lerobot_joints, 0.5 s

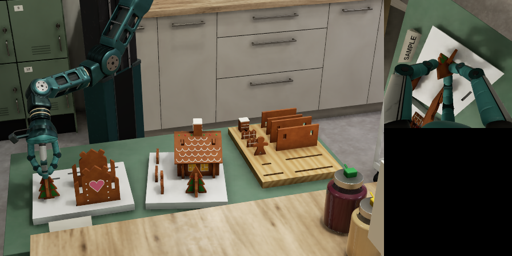R joints 99 35 57 48 -63 111, 88 -577 118, 16 -21 -97, -71 66 -25, 19, tips 0 -30 152, 9 5 153, -11 6 152. Torso joints 811. Base. Camera 1236 -1546 1030, -47 74 -47, 84 53 -1
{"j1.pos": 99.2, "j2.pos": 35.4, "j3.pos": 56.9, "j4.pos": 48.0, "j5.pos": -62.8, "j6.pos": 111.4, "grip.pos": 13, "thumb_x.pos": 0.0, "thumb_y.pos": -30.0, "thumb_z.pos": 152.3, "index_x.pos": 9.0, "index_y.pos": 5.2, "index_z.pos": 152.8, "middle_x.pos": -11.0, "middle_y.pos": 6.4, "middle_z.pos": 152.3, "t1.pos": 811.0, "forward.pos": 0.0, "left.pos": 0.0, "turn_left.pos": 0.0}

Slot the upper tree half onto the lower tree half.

{"j1.pos": 99.2, "j2.pos": 36.3, "j3.pos": 49.8, "j4.pos": 50.7, "j5.pos": -58.7, "j6.pos": 106.0, "grip.pos": 3, "thumb_x.pos": 0.0, "thumb_y.pos": -28.0, "thumb_z.pos": 151.8, "index_x.pos": 5.6, "index_y.pos": 4.3, "index_z.pos": 151.1, "middle_x.pos": -7.4, "middle_y.pos": 5.8, "middle_z.pos": 150.7, "t1.pos": 811.0, "forward.pos": 0.2, "left.pos": 0.0, "turn_left.pos": 0.0}
